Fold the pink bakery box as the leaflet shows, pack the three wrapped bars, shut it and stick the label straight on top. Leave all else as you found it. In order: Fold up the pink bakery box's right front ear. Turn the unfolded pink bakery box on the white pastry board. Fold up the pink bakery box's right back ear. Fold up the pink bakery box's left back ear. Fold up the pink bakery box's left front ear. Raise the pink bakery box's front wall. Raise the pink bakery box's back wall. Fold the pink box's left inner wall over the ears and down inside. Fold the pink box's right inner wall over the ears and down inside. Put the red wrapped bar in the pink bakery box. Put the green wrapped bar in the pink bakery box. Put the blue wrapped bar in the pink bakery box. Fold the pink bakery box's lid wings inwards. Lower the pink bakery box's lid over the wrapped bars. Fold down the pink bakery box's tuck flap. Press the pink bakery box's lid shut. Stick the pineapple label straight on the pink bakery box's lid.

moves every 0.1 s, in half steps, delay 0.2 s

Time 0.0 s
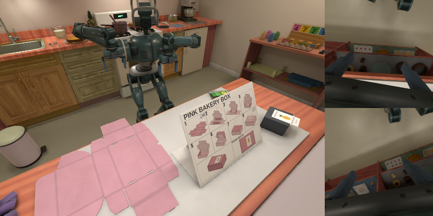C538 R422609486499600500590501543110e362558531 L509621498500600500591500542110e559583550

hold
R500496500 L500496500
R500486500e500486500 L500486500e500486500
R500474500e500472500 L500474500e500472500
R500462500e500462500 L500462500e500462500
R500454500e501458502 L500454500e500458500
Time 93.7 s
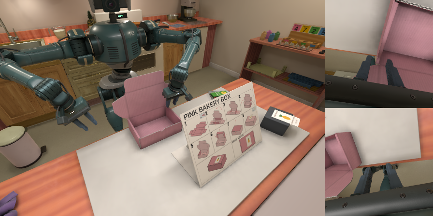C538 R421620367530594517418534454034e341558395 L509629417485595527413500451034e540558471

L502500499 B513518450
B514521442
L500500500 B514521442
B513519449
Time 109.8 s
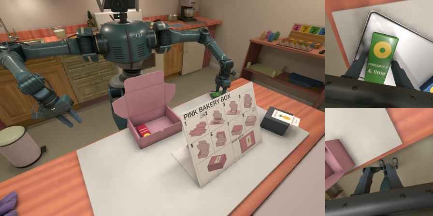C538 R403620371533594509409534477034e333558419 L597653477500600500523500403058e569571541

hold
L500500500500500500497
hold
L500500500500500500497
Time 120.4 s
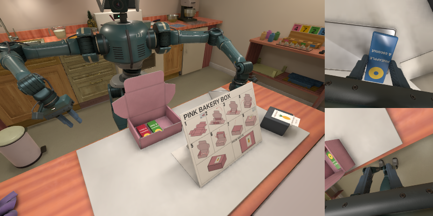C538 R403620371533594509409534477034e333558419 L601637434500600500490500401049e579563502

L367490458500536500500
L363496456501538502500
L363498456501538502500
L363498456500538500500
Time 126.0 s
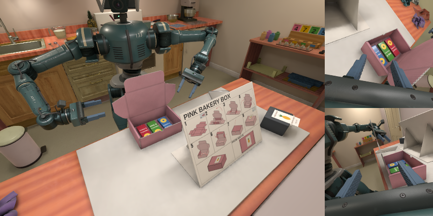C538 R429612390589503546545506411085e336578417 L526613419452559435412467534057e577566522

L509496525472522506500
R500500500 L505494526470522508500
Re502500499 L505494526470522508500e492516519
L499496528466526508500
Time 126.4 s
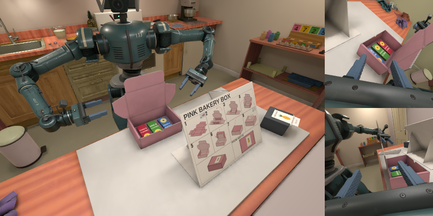C538 R430611391587500550550500413085e338580415 L528613423441545433420471552057e574567530

L485494537459532512500
L473496544453536514500
L466496538453534511500
L469496532462528509500
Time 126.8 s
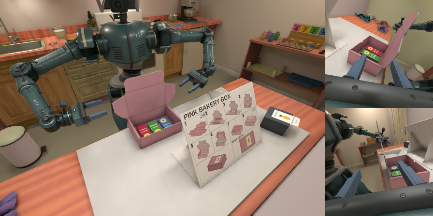C538 R430611391587500550550500413085e338580415 L527611432423518439437484576057e573570533

L481498517478516507500
hold
L498500501
hold
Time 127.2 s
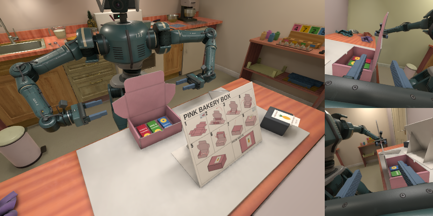C538 R430611391587500550550500413085e338580415 L522611437413499450450500587057e576568525

hold
hold
hold
L498500501
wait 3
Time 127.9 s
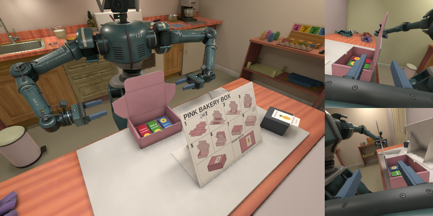C538 R430611391587500550550500413085e338580415 L521611437413499450450500587057e576568525

R529500521 L471498482499500498483
R557500542e503504500 L439496463e512496450
R574502554e514508489 L421498452e513504435
R579502558e521510484 L414500450e510514427
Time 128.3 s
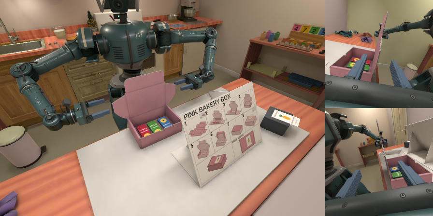C538 R433611393587500550550500413085e338580415 L519610436413499450450500587054e577568523

R570500552 L422500454
R554500541 L438500465
R530500522 L465500481
R509500508
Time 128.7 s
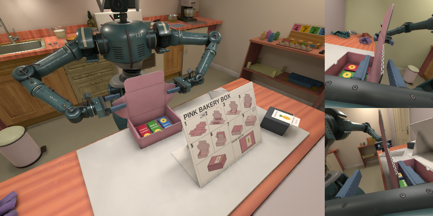C538 R450612406587500550550500413085e342582412 L500610424413500451451500587040e579570508

hold
hold
hold
hold
L500500500501500502495
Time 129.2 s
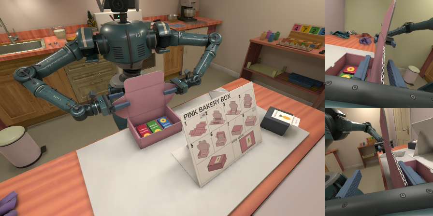C538 R453612408587500550550500413085e343583412 L497610423413500450450500587040e579571504

hold
L500500500500500500495
L500500500500500500495
L500500500500500500495
L500500500500500500495
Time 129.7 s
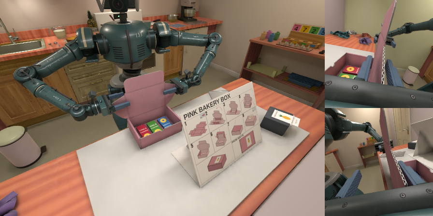C538 R453612408587500550550500413085e343583412 L497610423413500450450500587032e579571504

L500500500500500500495
L500500500500500500495
L500500500500500500495
L500500500500500500495
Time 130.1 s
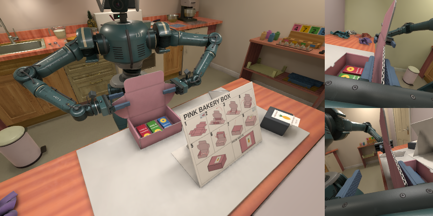C538 R453612408587500550550500413085e343583412 L497610423413500450450500587022e579571504

L500500500500500500495
L500500500500500500495
L500500500500500500497
L500500500500500500497
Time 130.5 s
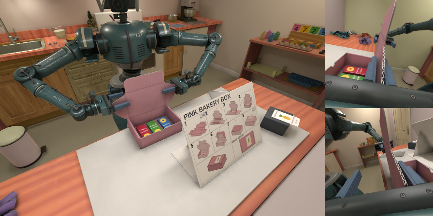C538 R453612408587500550550500413085e343583412 L497610423413500450450500587012e579571504

hold
L500500500500500500497
hold
hold
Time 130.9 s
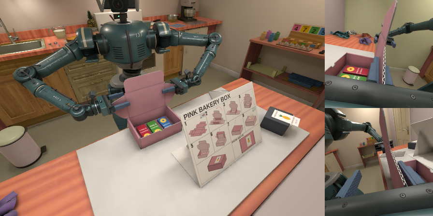C538 R453612408587500550550500413085e343583412 L497610423413500450450500587003e579571504

R504500502 L500500500500500500505
R509500505
R514500505
R517500502
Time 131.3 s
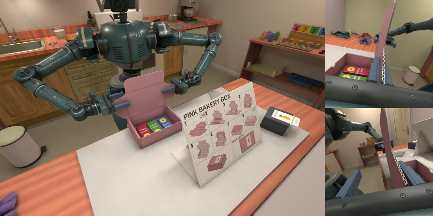C538 R453612408587500550550500413085e343583412 L497610423413500450450500587002e579571504

R522500496
R529500485
R539498478
R546498477502496499500
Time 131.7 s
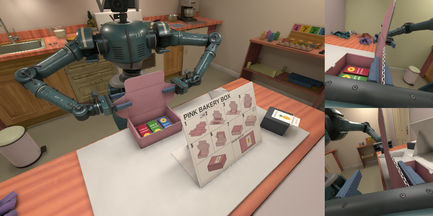C538 R456612407587501549549500413085e345584410 L497610423413500450450500587002e579571504

R552498483
R555498490
R557498502e547506476
R557498512e543504480 L496500498
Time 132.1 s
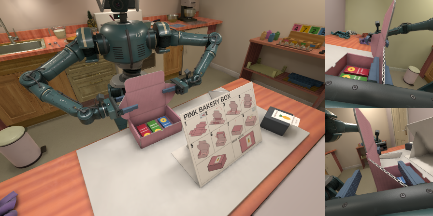C538 R465612401587500550550500413085e353586405 L498610423413500450450500587002e579571504

R544500514
R520500507
hold
hold
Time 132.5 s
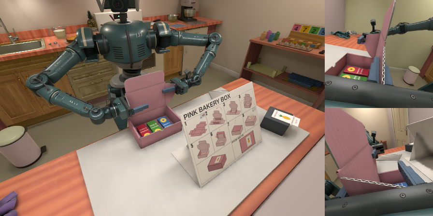C538 R475611402586500550550500414085e362588401 L497610423413500450450500587002e579571504

hold
R457500467500500500470
R412500434
R390500423e455480517
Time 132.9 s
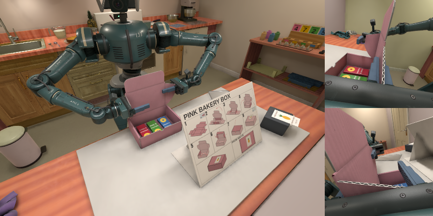C538 R475611402586500550550500414085e362588401 L497610423413500450450500587002e579571504

R391500430e461478515
R389500451
R399500487
R443496534
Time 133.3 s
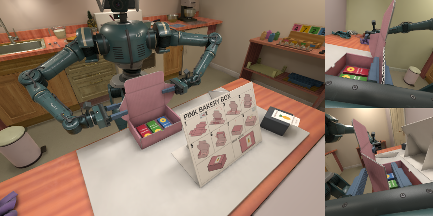C538 R452611387587500550550500413055e353584405 L497610423414500449449500586003e579571504

R496488566
R555488551
R595492523e544510469
R594496524e547508466
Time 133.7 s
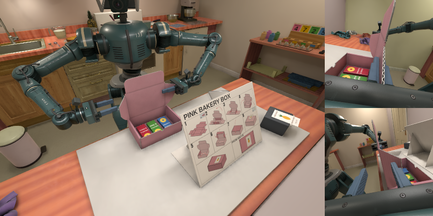C538 R442610394587500550550500413055e343581412 L497610423414500450450500586002e579571504

R569496538
R536498530
hold
R501500502
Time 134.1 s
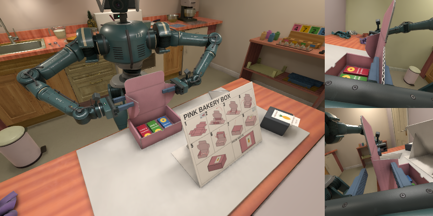C538 R461609401587500550550500413055e350584406 L497610423414500450450500586002e579571504

hold
R500500500500500500460 L497500500501502502540
R501500502500500500460 L497500500501502502540
R502500506500500500460 L499500498500500500540
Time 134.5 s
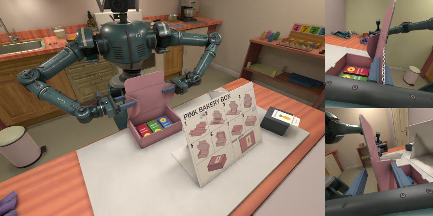C538 R462609401587500550550500413055e351584406 L497610423413500450450500587003e579571504

R503502508500498500461 L499500498500500500540
R502500506 L500500500500500500540
R502500506 L500500500500500500540
R502500506 L498500501500500500540
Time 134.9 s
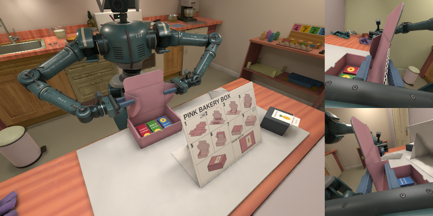C538 R462609402586500550550500414023e351584406 L497610423413500450450500587039e579571504

L497500512500500500532
L494500525
L486500531
R501500502500500500497 L479500531
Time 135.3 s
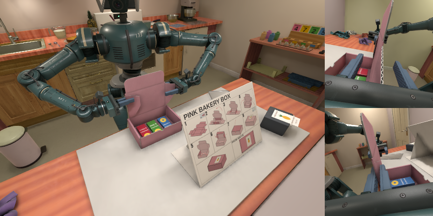C538 R462609403587500550550500413007e351584406 L497610425413500450450500587075e579571505

L479500516
L484500499
L489500489
L491500482
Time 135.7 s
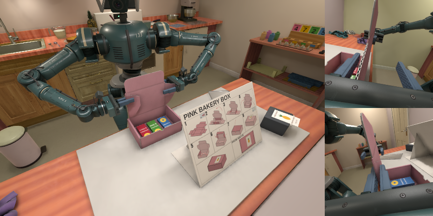C538 R462609403587500549549499413007e351584406 L493610430414500450450500586085e579571509

L495500471e502500466
L500500460e500500454
L497498450
L491498446
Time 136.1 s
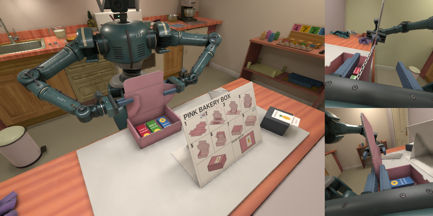C538 R462609402587500549549499413006e350584406 L494610425414500449449500586085e579572506

L480498445
R508500504 L471498446
R509500498504500502500 L464500450502502503500
R510500493509500505500 L463502452509500505500
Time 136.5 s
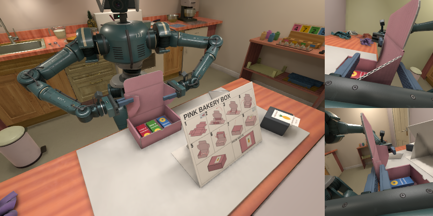C538 R462609403587500550550499413006e350584406 L492610414413500450450500587085e578573496

R517502479524500515500 L483508455523500513500e488500449
R523506467539500521500 L508516461537500522500
R531512461547500525500 L516524458545498526500
R532518460551500527500 L516530458549498528500
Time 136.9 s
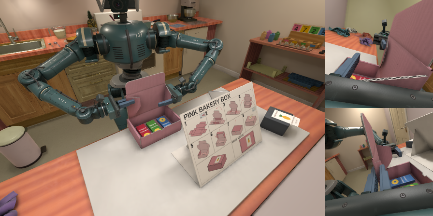C538 R464609399587501550549514414006e353584405 L488612405413500451451485586085e576575484

R530524464551500527500 L512532463549500528500
R525524471545500523500e545500480 L508532468543500523500e485500461
R516516485528500514500e530500487 L503518480525498513500e490498477
R509506498 L497506490
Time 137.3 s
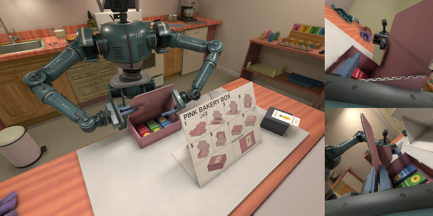C538 R469613391587501550543548424006e362583400 L492617398413499451458451576085e573575476

R506502505
L493498498502500499500
hold
hold
L529498518
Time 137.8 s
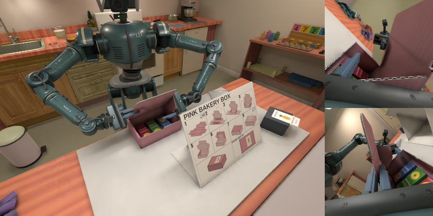C538 R470615388587501550540559430006e365583398 L493620396413499451461440570085e572575473

L568498539
L597498557
R502500503504500499500 L602494570499500498500e526490603
R504504499508500501500 L574472590492500493500
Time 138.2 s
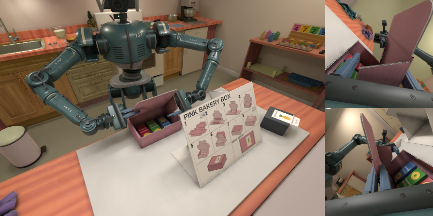C538 R470615389587501550540559430006e366583398 L503620401413500450461440569085e574573479

R506508495514500505500 L538452599489496489500
R507510492516500505500 L512448559509484488500
R507510492518500507500 L501458512534470489500
R507510492518500507500 L500468490543466490500
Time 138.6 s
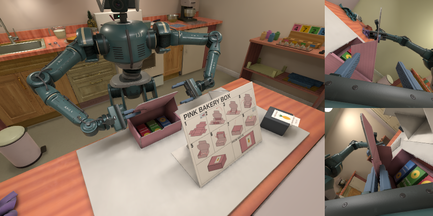C538 R471616388587501550538564433006e367583398 L517613420415503447455445570085e579569505

R505508494514500505500 L502478486534474494500
R503506498511500501500 L502484486523480497500
R503506498510500503500 L500488487522482499500
R503506498510500503500 L501490489522484499500
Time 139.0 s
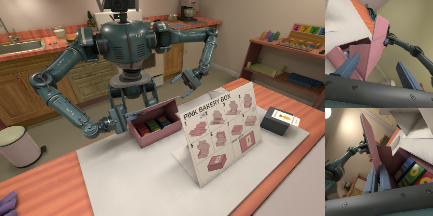C538 R472618386587501550534571439006e369584397 L516606418429524434439433542085e577566520

R503506498510500503500 L501490489520484497500
R503506498510500503500 L500488490520484497500
L500488490523484497500
L501490489523484497500
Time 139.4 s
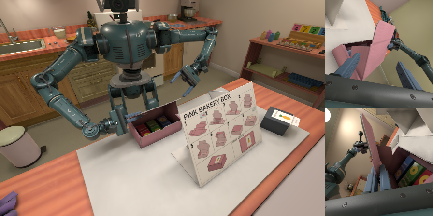C538 R473619385587501550532575442006e371584397 L517604416438536430433429523085e577566522

L501490489523482497500
L501490489523482497500
R501500502503500498500 L501490489523482497500e505488474
L501490489523480497500e507490470
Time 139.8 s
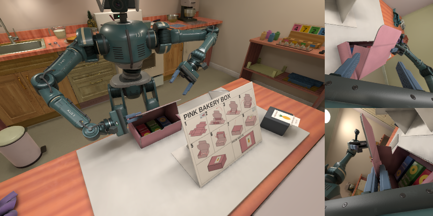C538 R473619385587501550531576443006e371584397 L516601414447549431430429503085e578564519

L495484481532474493500e504470436
L488480469546468487500e501440393
R500500500 L479480453545466480500e484426358
L457492437537478469500e463436330
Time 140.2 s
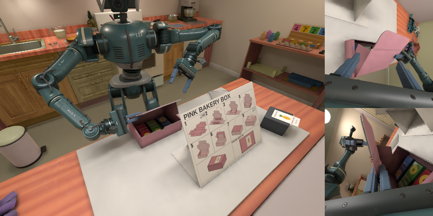C538 R473619385587501550532576443006e371584397 L516598410462567436428435475085e579559510

L438500422530492460500e435458310
L429502414529498455500e408482308
L426502413529500455500e383484328
L432502424525500461500
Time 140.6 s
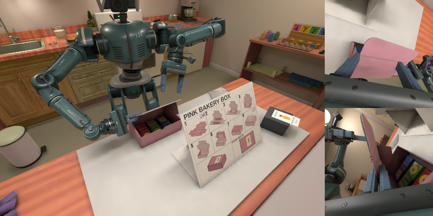C538 R473619385587501550531576443006e371584397 L506597395491588454420466451085e571546474

L443502438519502465500
L466500463511502479500
L490500487504500492500
hold
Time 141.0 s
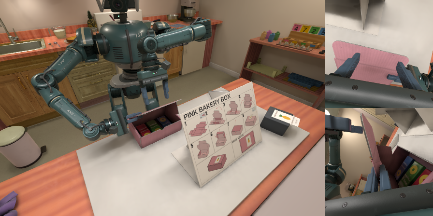C538 R473619385587501550531576443006e371584397 L492597379516594470415498448085e544542443

hold
hold
hold
L500502500
L502502499
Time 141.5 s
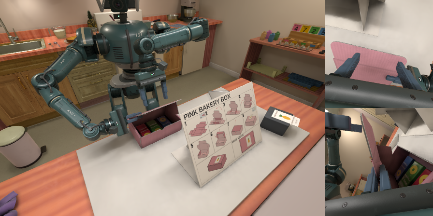C538 R473619385587501550531576443006e371584397 L492597379518594471415500447085e541541441

hold
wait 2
L508528494
L513558487502502503500
L517570482519502511500
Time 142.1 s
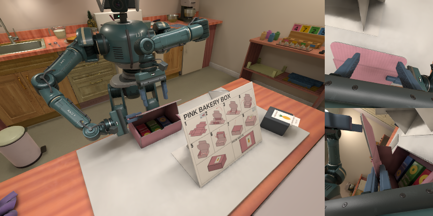C538 R473619385587501550532576443006e371584397 L492597379518594471415500447085e541541441

L514570482533500520500
L504572495542500526500
R498496501 L496570511542500526500
L485562524534500522500
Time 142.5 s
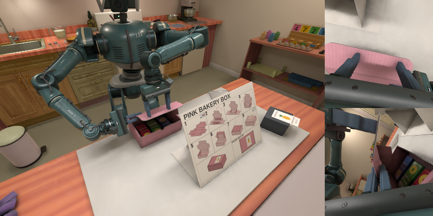C538 R473620385587501550531577444006e371584397 L495610375510598483415500448085e541550438

L482548532525500516500
R500498497504498499500 L482536529513500510500
R504504492511500501500 L485528524
R507514487520502507500 L491524515
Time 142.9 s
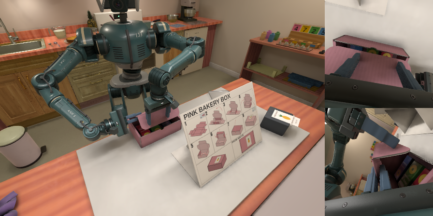C538 R473620385587501550531577444006e371584397 L494621378496600507415500448085e538561435

R511520484527502512500 L495522504503500500500
R509524483530502512500 L499520496
R509526483530504512500 L501520494
R509526485530504512500 L504514492
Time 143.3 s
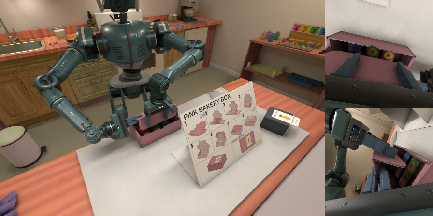C538 R474623383586502551526585454006e375586396 L492628381493599511415500447085e539564436

R509524488526504511500 L504504489500502500500
R505516491518504507500 L506482485496502498500
R502508493510504503500 L508466484492500496500
L508452497495500496500
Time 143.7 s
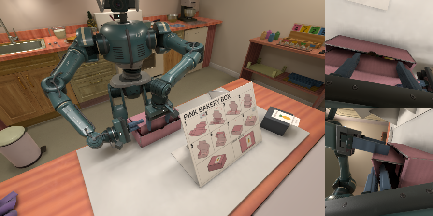C538 R475629381586501551515595472006e380588396 L494631379493599511415500447085e537566435

L506448511
R500498497502500496500 L494466532497500500500
R500496497 L485490547
R500494500498500494500 L488512544
